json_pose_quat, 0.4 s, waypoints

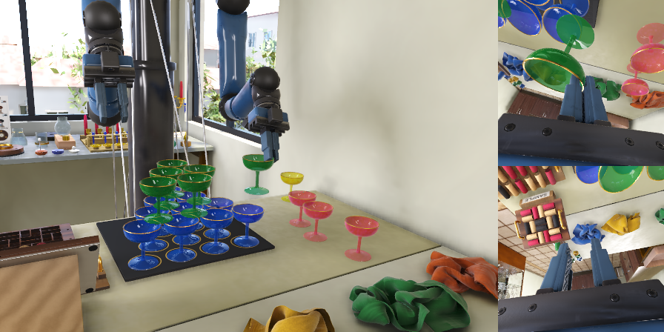R 499 -314 973, 54 -8 -84, 16 99 1, 28. L 539 54 864, 53 -26 -81, 20 96 -18, 6. Base. Camera 1281 -541 1070, -79 56 -24, 57 82 4
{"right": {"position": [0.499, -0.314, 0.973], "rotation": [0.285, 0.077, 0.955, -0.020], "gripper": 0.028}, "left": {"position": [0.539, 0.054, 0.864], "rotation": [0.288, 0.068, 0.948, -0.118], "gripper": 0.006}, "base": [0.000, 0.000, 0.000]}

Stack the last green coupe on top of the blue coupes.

{"left": {"position": [0.545, -0.013, 0.868], "rotation": [0.274, 0.170, 0.935, -0.151], "gripper": 0.000}}
